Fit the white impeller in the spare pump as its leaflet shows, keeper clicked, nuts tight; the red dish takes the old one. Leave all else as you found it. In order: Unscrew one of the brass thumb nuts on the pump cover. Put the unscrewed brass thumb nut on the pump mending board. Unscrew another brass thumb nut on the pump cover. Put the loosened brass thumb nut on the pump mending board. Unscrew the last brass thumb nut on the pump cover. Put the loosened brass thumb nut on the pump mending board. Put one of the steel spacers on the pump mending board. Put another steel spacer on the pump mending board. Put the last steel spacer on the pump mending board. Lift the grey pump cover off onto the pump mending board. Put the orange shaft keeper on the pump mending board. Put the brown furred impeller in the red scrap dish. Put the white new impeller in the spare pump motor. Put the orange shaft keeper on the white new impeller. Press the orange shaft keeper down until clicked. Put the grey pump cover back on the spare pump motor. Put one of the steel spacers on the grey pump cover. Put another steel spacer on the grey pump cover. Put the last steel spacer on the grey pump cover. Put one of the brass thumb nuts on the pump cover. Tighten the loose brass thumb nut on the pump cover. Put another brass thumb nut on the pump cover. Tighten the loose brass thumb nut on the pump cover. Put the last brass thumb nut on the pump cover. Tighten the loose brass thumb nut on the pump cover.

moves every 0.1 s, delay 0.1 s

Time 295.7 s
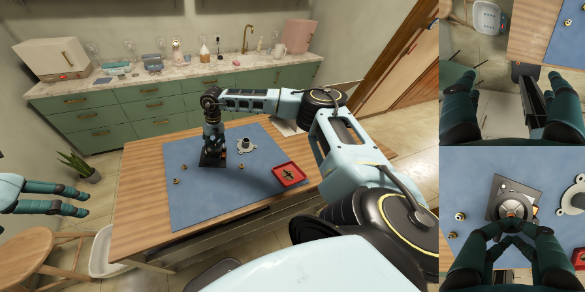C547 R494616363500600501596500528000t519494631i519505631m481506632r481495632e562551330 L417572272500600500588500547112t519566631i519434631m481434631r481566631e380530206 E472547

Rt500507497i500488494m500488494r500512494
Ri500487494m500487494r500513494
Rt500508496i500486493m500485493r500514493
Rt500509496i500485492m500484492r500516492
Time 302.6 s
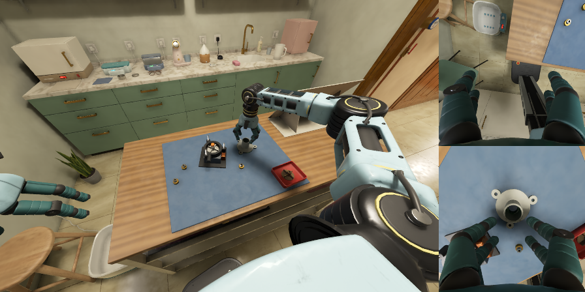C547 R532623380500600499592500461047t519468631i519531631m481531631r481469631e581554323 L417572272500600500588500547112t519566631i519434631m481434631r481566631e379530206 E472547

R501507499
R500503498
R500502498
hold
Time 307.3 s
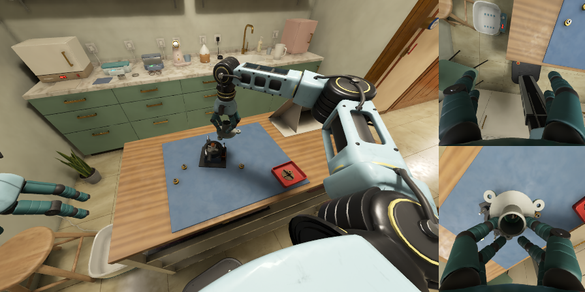C547 R500596367500600500592500460035t519475631i519526631m481517629r481483629e565543328 L417572272500600500588500547112t519566631i519434631m481434631r481566631e380530206 E472547

R472508487t500509498i500484496m500495499r500505499
R484510492i500485496
R494509495t500508498i500487497m500499500r500501500
R499506497t500506499i500489498m500503501r500497501
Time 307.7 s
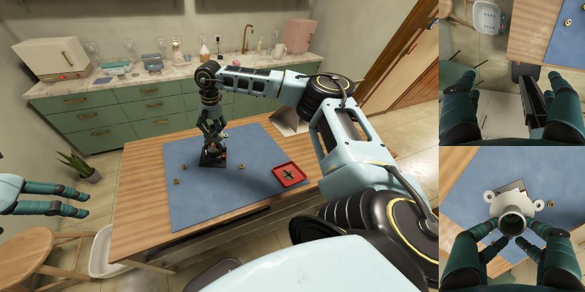C547 R491599363500600500592500460035t519475631i519526632m481513628r481487628e560544330 L417572272500600500588500547112t519566631i519434631m481434631r481566631e380530206 E472547

R500503498t500505499i500491498m500505501r500495501
Rt500504499i500492498m500506501r500494501
Rt500504499i500493498m500506501r500494501
Ri500492498m500503501r500497501
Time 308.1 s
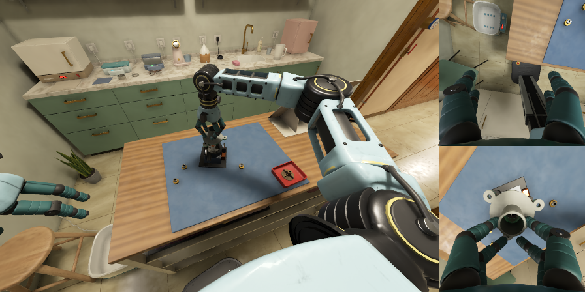C547 R490600363500600500592500460035t519475631i519526632m481517629r481483629e560544330 L417572272500600500588500547112t519566631i519434631m481434631r481566631e380530206 E472547

Rt500508498i500487497m500497499r500503499
Rt500512497i500481495m500490497r500510497
Rt500515496i500477493m500486495r500514495
Rt500514496i500479493m500490496r500510496
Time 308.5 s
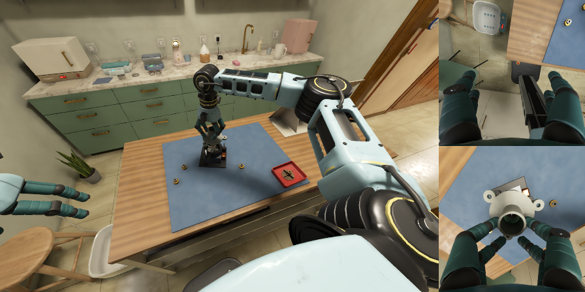C547 R490600363500600500592500460034t519475631i519526632m481514628r481486628e560544330 L417572272500600500588500547112t519566631i519434631m481434631r481566631e380530206 E472547

R501502499t500510497i500484495m500499500r500501500
R501507498t500508498i500487496m500506502r500494502
R501512498t500506498i500490497m500509503r500491503
R501515498t500505499i500491498m500509503r500491503
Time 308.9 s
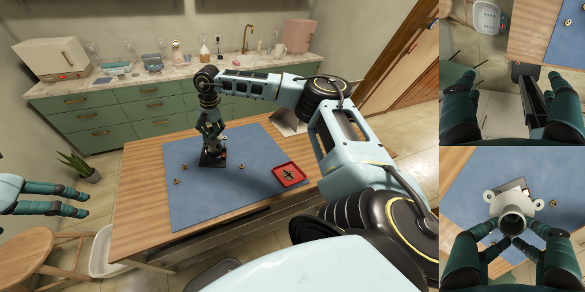C547 R490601363500600500592500460035t519475631i519526632m481511627r481489627e560545330 L417572272500600500588500547112t519566631i519434631m481434631r481566631e380530206 E472547

R501515498t500504499i500492498m500507502r500493502
R501512498t500506499i500488497m500501501r500499501
R501508499t500510497i500484495m500494498r500506498
R501505499t500513496i500479493m500489496r500511496
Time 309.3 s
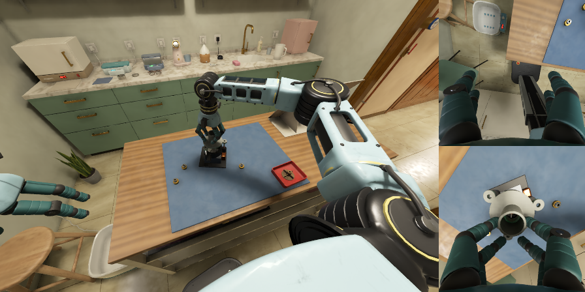C547 R490606363500600500592500460035t519475631i519526631m481517630r481483629e560547330 L417572272500600500588500547112t519566631i519434631m481434631r481566631e380530206 E472547

R501504499i500480494
Rt500511497i500482494m500496498r500504498
Rt500509498i500484496m500502501r500498501
Rt500507499i500487497m500506503r500494503
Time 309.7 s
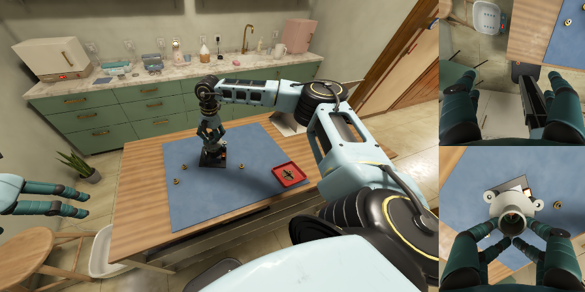C547 R490608363500600500592500460034t519476631i519526631m481508626r481492626e560547330 L417572272500600500588500547112t519566631i519434631m481434631r481566631e380530206 E472547

Rt500506499i500489497m500508503r500492503
Rt500505499i500491498m500507502r500493502
Rt500505499i500492498m500507501r500493501
R501502499t500506499i500490498m500502501r500498501
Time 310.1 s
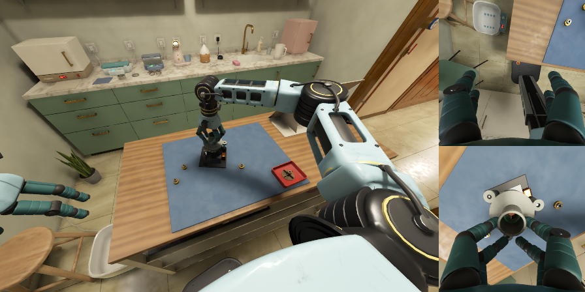C547 R490608363500600500592500460035t519475631i519526631m481516629r481484629e560547330 L417572272500600500588500547112t519566631i519434631m481434631r481566631e380530206 E472547

R501506499t500509498i500486496m500496499r500504499
R501510499t500513496i500480493m500489496r500511496
R501511499t500515495i500477492m500488495r500512495
R501512499t500513497i500480494m500493498r500507498
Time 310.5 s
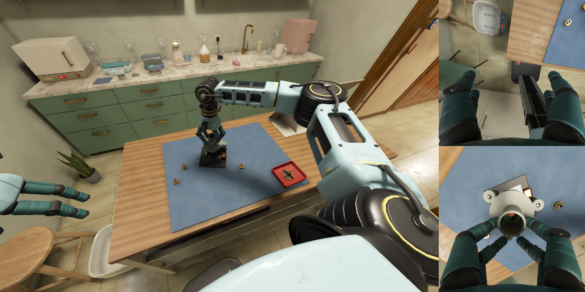C547 R490610363500600500592500460034t519475631i519525631m481512628r481488628e560548330 L417572272500600500588500547112t519566631i519434631m481434631r481566631e380530206 E472547

R501512499t500510497i500483495m500501500r500499500
R501510499t500508499i500486497m500506503r500494503
R501507499t500506499i500489498m500508503r500492503
Rt500505499i500491498m500508503r500492503
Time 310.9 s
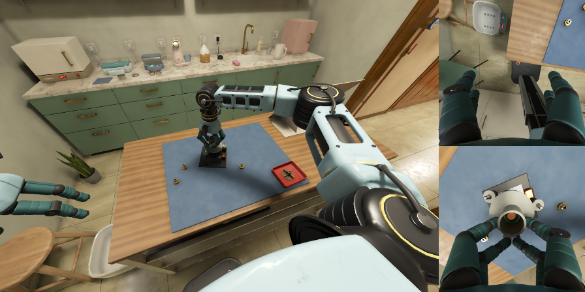C547 R491614363500600500592500460034t519475631i519526631m481511627r481489627e560550330 L417572272500600500588500547112t519566631i519434631m481434631r481566631e380530206 E472547

Rt500505499i500493498m500507502r500493502
Rm500506501r500494501
Rt500507498i500490497m500501500r500499500
Rt500510497i500486496m500495498r500505498
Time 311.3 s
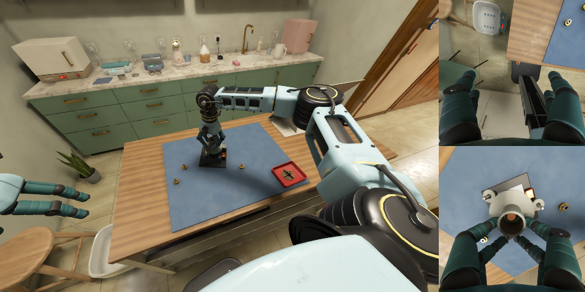C547 R490615363500600500592500460035t519475631i519526631m481519630r481481630e560550330 L417572272500600500588500547112t519566631i519434631m481434631r481566631e380530206 E472547

Rt500513496i500480494m500488496r500512496
Rt500507499i500490498m500495499r500505499
R501500499500499500500t500499500i500501500m500504501r500496501
Rt500497500i500503500m500510502r500490502
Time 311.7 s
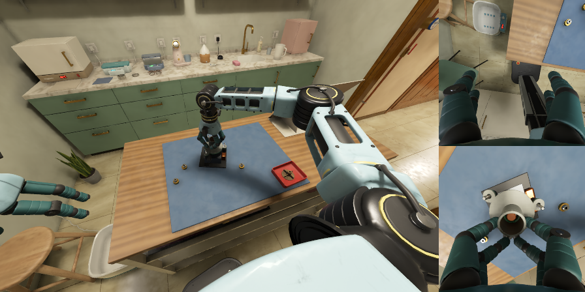C547 R491615363500600500592500460035t519474631i519526631m481512628r481488628e560550330 L417572272500600500588500547112t519566631i519434631m481434631r481566631e380530206 E472547

Rt500495500i500505500m500511502r500489502
R501497499t500493500i500507500m500514502r500487502
R501492499t500495500i500504500m500512502r500489502
R499486498500501500500t500498500r500491501
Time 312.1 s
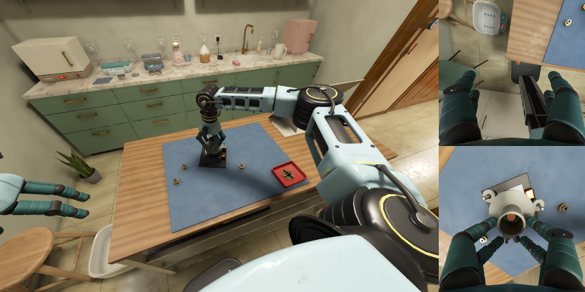C547 R491614363500600500592500461048t519468631i519532631m481526630r481474630e560550330 L417572272500600500588500547112t519566631i519434631m481434631r481566631e380530206 E472547

R498480498500502500500m500505501
R492480496500506500500t500501500r500497500
R484486493500512500500m500502500
R474495489500521500500
